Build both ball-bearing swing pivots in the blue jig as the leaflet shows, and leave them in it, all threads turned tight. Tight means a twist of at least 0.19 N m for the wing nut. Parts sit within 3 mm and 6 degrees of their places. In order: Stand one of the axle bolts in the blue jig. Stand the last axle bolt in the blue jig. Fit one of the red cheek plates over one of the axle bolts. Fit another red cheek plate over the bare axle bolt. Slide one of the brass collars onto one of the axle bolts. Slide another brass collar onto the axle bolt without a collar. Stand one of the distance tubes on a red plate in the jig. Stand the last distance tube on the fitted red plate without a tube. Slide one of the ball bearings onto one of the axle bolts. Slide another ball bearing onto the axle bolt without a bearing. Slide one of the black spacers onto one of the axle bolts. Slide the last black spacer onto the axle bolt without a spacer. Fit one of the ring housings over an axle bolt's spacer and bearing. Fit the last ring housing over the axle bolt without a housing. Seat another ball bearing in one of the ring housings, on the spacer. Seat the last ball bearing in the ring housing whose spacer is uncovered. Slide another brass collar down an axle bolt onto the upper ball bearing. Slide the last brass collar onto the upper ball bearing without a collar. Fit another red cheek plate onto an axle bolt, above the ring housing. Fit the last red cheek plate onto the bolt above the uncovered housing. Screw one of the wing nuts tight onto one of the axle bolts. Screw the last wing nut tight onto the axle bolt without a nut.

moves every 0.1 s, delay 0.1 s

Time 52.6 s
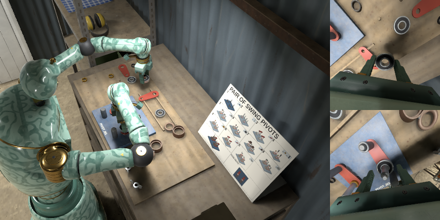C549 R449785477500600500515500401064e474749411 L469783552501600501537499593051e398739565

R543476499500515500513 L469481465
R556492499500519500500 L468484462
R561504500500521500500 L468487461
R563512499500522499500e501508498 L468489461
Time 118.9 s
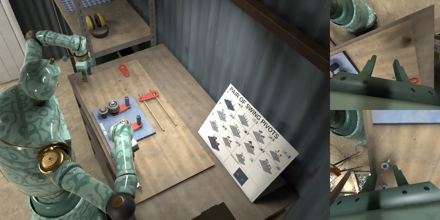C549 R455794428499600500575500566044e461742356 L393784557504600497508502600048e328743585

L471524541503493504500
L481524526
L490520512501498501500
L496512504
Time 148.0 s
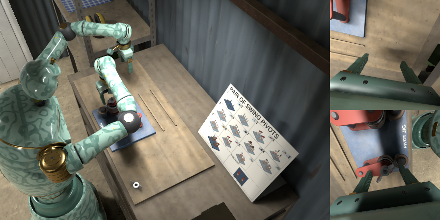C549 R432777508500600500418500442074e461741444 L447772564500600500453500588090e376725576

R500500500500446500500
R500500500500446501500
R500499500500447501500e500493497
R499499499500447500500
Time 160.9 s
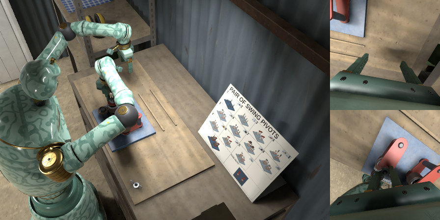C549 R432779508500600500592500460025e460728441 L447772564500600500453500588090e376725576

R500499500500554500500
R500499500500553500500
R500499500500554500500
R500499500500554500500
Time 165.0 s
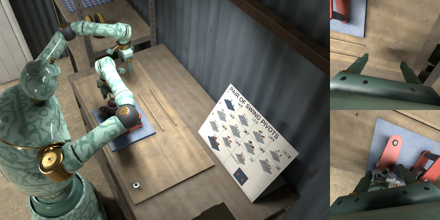C549 R432779508500600500591500459074e461729441 L447772564500600500453500588090e376725576

R499500500500447500500
R500499500500447500500
R500499500500448500500e499496499
R499499499500448500500
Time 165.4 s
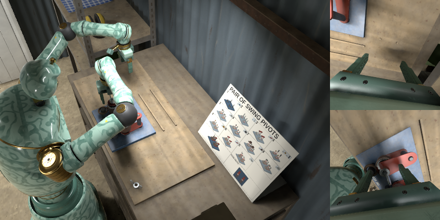C549 R432779508500600500593500536074e459725440 L447772564500600500453500588090e376725576

R499499499500452500500
R500499500500461500500
R500500500500475500500
R499500500500488500500
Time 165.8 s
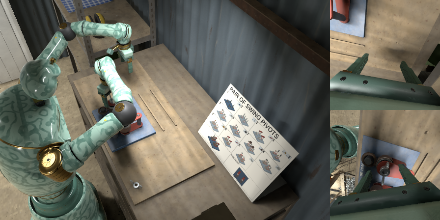C549 R432779508500600500549500587074e459723440 L447772564500600500453500588090e376725576

R499500499500497500460
R499499499500500500460
R500499500500501500460
R500499500500501500466
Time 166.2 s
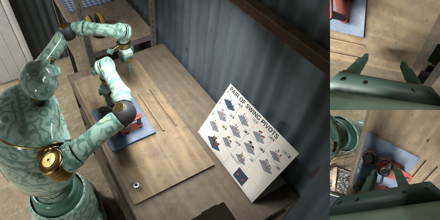C549 R432779508500600500539500592034e459723440 L447772564500600500453500588090e376725576

hold
hold
R500500500500507500500
R500500500500519500500
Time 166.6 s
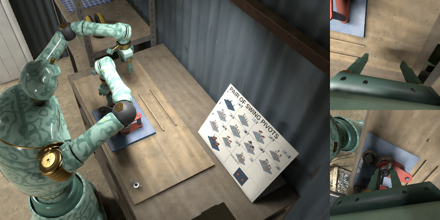C549 R432779508500600500541500591025e459723440 L447772564500600500453500588090e376725576

R500500500500532500500
R500500500500543500500
R500500500500550500500e502508502
R500500500500552500500
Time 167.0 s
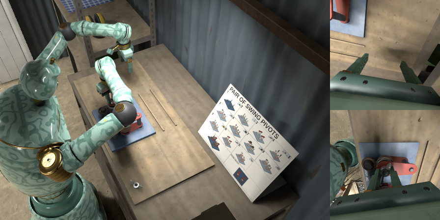C549 R432779508500600500581501559025e459724440 L447772564500600500453500588090e376725576

R500500500500553500500
R500500500500553500500
R499500500500553500500
R499500500500553499500
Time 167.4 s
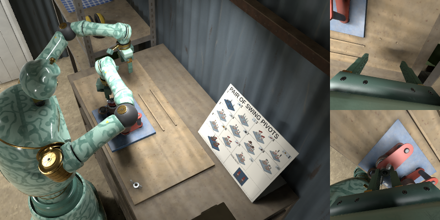C549 R432779508499600500599501484025e460727441 L447772564500600500453500588090e376725576

R499500500500552499500e502511502
R500500500500552500500
R500500500501552500500
R499500500500553500500
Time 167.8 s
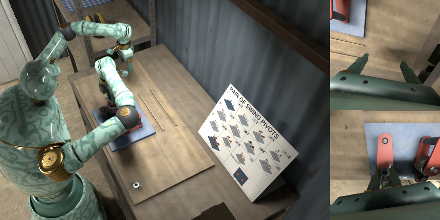C549 R432779508499600500559500419025e461731441 L447772564500600500453500588090e376725576

R499499500500553500500
R499499500500553500500
R499500500500553500500
R499499500500552500500e501512502
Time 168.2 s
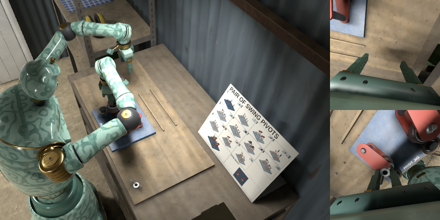C549 R432779508500600500484500401025e461735442 L447772564500600500453500588090e376725576

R499499500500553500500
R499499500500553500500
R499499500501553500500
R499499500501552500500
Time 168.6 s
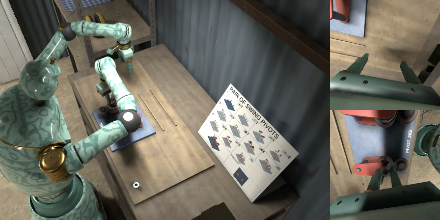C549 R432779508500600500419500441025e461739443 L447772564500600500453500588090e376725576

R500499500500547500500e499514503
R500499500500539500500
R499499500501526500500
R499499500501511500500
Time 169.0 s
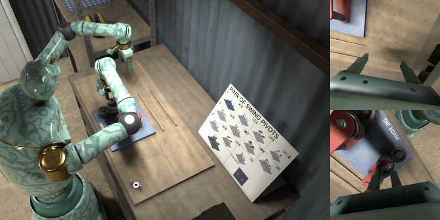C549 R432779508500600500400500502025e461745444 L447772564500600500453500588090e376725576

hold
R500499501500500500500
hold
hold
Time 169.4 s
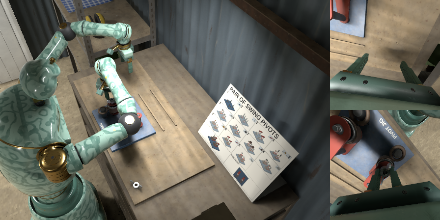C549 R432779508500600500400500507025e461745444 L447772564500600500453500588090e376725576

R500499500501500500540
R500499500501500500540
R499500500500500500535
hold
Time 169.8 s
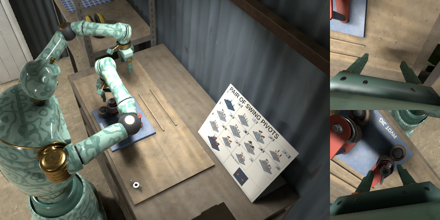C549 R432779508500600500400500507065e461745444 L447772564500600500453500588090e376725576

hold
hold
R500499499500493500500
R500499499500481500500
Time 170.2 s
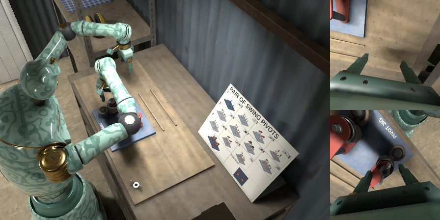C549 R432779508500600500400500506074e461745445 L447772564500600500453500588090e376725576

R499499499500467500500
R499500500500455500500
R499500500500449500500
R500499500500447500500
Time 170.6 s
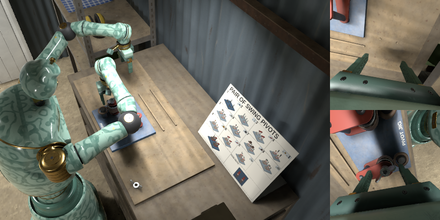C549 R432779508500600500411500454074e461742444 L447772564500600500453500588090e376725576

R500499499500446500500
R500499499500447500500e501491496
R499499500500447500500
R499499500500447500500
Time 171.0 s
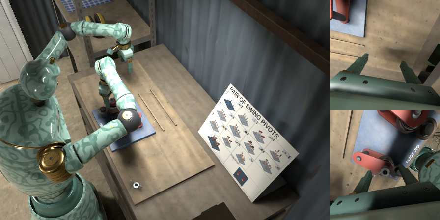C549 R432779508500600500471500404074e462737442 L447772564500600500453500588090e376725576

R499499500500446500500
R500499499500446500500
R500500499500447500500
R500500500500447501500e500494497
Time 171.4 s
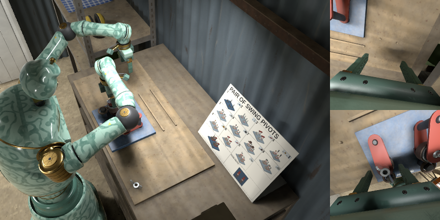C549 R432779508500600500549500413074e461732441 L447772564500600500453500588090e376725576

R500499500500447501500
R499499500500447500500
R499499500501446500500
R499499499500446500500
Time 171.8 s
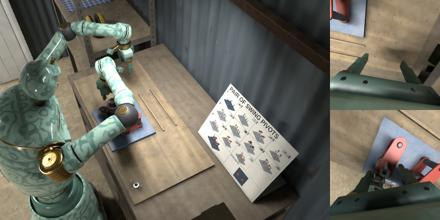C549 R432779508500600500597500474074e460728441 L447772564500600500453500588090e376725576

R500500499500447500500
R500500500500447500500e499496499
R499499500500447500500
R499499500500447500500
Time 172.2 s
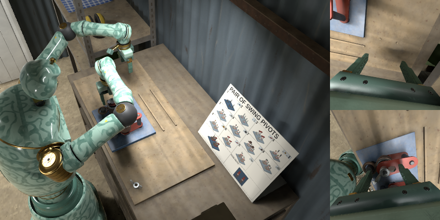C549 R432779508500600500586500551074e460725440 L447772564500600500453500588090e376725576

R499499499500446500500
R500499499500446500500
R500500500500447501500
R500499500500447501500
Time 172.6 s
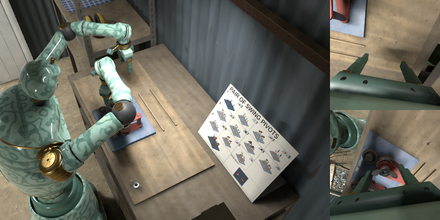C549 R432779508500600500523500597074e459722440 L447772564500600500453500588090e376725576

R499499500500447500500
R499500499500447500500e500499500
R500500499500451500500
R500499500500460500500
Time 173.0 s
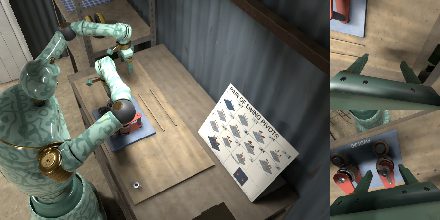C549 R432779508499600500448500585074e458721440 L447772564500600500453500588090e376725576

R500499500500474500500
R499499500500489500500
R499499499500497500460
R499500499500500500460
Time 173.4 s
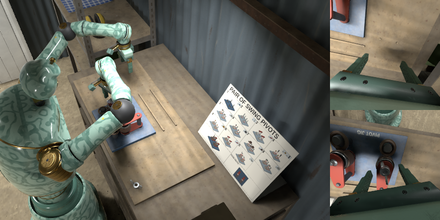C549 R432779508499600500423499564072e458720439 L447772564500600500453500588090e376725576

R499500500500501500460
R500499500500500500466
hold
hold
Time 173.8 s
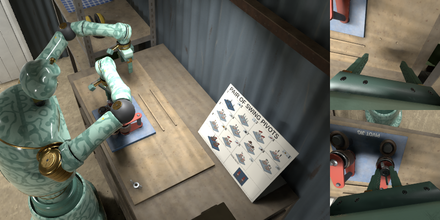C549 R432779508499600500423499564025e458720440 L447772564500600500453500588090e376725576

R499499500500507499500
R499499500500520499500
R500499500500533500500
R500499500500545500500
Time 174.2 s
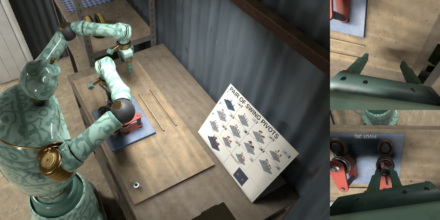C549 R432779508500600500437500578025e458720440 L447772564500600500453500588090e376725576

R500499500500552500500
R499499500500553499500
R499499500500553499500e503508500
R500499500500554500500
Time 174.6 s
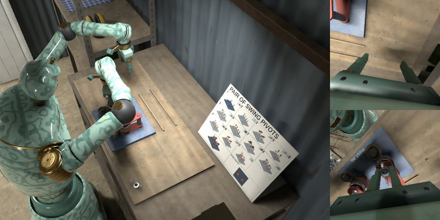C549 R432779508500600500508500600025e458721440 L447772564500600500453500588090e376725576

R500499500500554500500
R499499500500554500500
R499499500500553500500
R499499500500553500500
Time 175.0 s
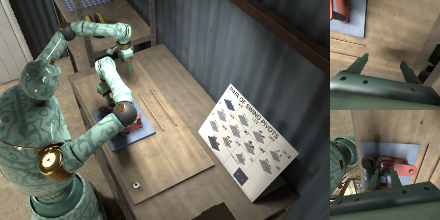C549 R432779508500600500577501563025e459724440 L447771564500600500453500588090e376725576

R499499500500554500500
R499499500500554500500
R499499500501554500500
R499499500501553500500
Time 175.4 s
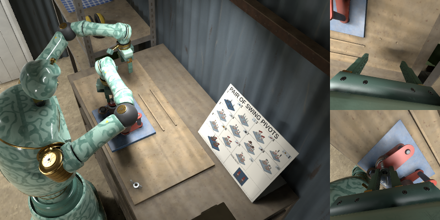C549 R432779508500600500599500489025e460727441 L447772564500600500453500588090e376725576

R500499500500553500500e503512501
R500499500500554500500
R500499500500554500500
R499499500500554500500
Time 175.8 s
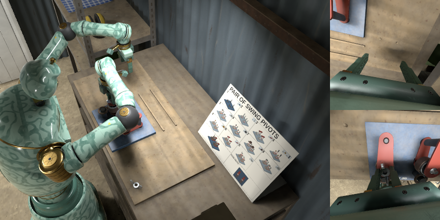C549 R432779508500600500562500421025e461731441 L447772564500600500453500588090e376725576

R499499500500554500500
R500499500500554500500
R500499500500554500500
R500499500500554500500
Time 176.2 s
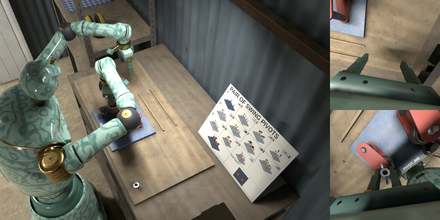C549 R432779508499600500487500401026e461734442 L447772564500600500453500588090e376725576

R499499500500549499500
R499500500500540499500e500512503
R499500500500527500500
hold
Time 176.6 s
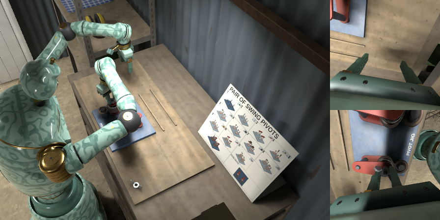C549 R432779508500600500429500429025e462738443 L447772564500600500453500588090e376725576

R500500500500504500500
hold
hold
R500500500500501500518
hold
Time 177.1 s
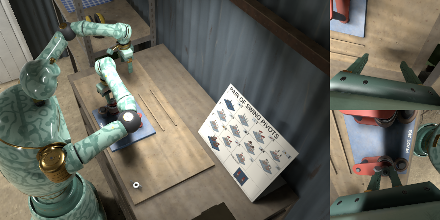C549 R432779508500600500425500434025e462740443 L447772564500600500453500588090e376725576

hold
hold
R499499499
hold
R499494500
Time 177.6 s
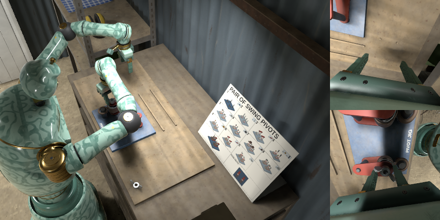C549 R432779508500600500425499434043e462740443 L447772564500600500453500588090e376725576

R499486500
R500476498
R501467495500499500500
R505470483500495500500
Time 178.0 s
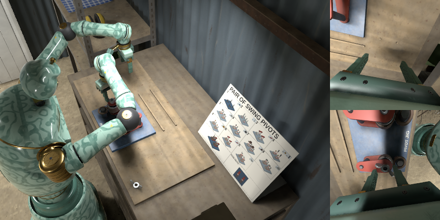C549 R432772507500600500425500434043e461736443 L447772564500600500453500588090e376725576

R511485465500490500500
R516499450500487500500
R519508442500485500500
R519512439500484500500
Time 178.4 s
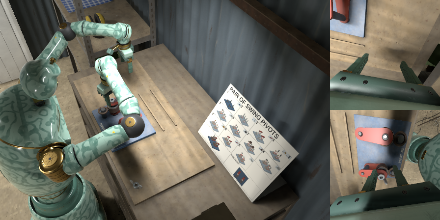C549 R437767491500600500435500424043e466731431 L447772564500600500453500588090e376725576

R518514438499483500500
R518514438499483500500
R519514438499484501500
R519514438499484500500
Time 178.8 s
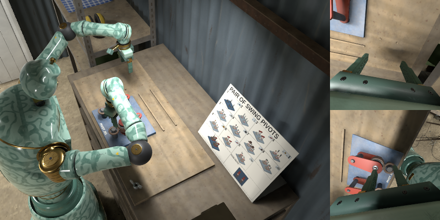C549 R446772466500600501456501410043e474735404 L447772564500600500453500588090e376725576

R519514438499484500500
R519514439498484500500
R519514439498483500500
R518514439499483500500
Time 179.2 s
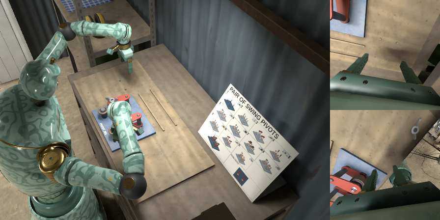C549 R455778440500600501478501402043e470739373 L447772564500600500453500588090e376725576

R518514439499484500500
R518517442499485500500
R516523448499486500500
R511525461499490500500
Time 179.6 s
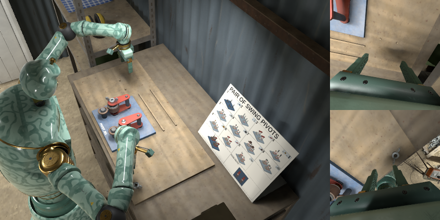C549 R463785415499600501501501400043e454743346 L447772564500600500453500588090e376725576

R506523478499494499500
R502516492
R500507498
R500501499
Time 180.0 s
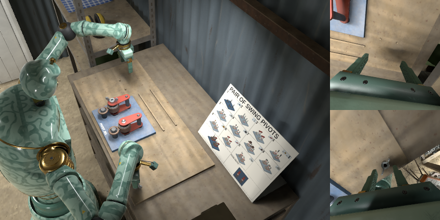C549 R466794407500600500509500400043e445747338 L447772564500600500453500588090e376725576

hold
hold
R500505500
R499510500
R499517499
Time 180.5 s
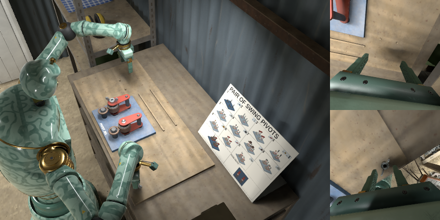C549 R466795407500600500509500400043e445747338 L447772564500600500453500588090e376725576

R500521499
R500517500
R499511500
R499505500
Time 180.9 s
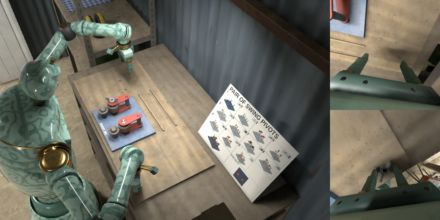C549 R466802407500600500509500400043e444749337 L447772564500600500453500588090e376725576

R499501499501500500460
R500499500501500500460
R500499500500500500460
hold
